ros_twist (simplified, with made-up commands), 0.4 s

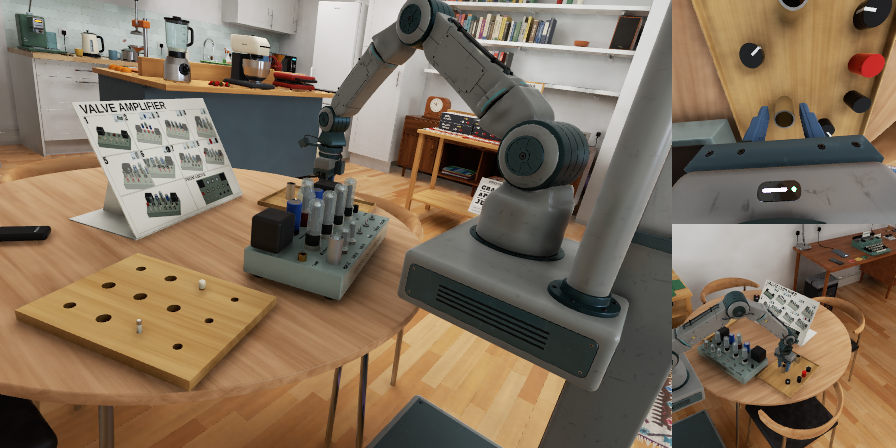R 624 -128 772, 0 0 -100, 33 -94 0, 44. Base. Camera -99 772 1128, 56 -75 -35, -77 -63 13

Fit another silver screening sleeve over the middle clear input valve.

twist: {linear: {x: 0.000, y: 0.000, z: -0.001}, angular: {x: 0.00, y: 0.00, z: 0.00}}
gripper: {position: 0.004}
cmd_vel: {linear: {x: 0.000, y: 0.000}, angular: {z: 0.000}}
